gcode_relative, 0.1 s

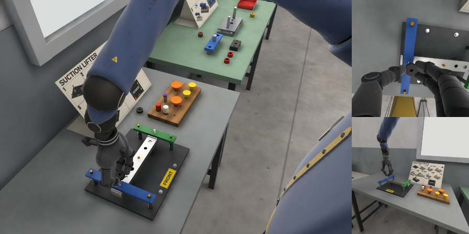R 608 203 134, 1 -4 -100, 29 -96 4, 20, tips 0 -22 175, 15 20 177, -15 21 177. Base. Camera 180 466 856, 43 -56 -71, -79 -61 0

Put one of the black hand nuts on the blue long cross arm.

G91 G1 X0.7 Y3.1 Z-3.2 A0.0 B0.0 C0.0 S5.2
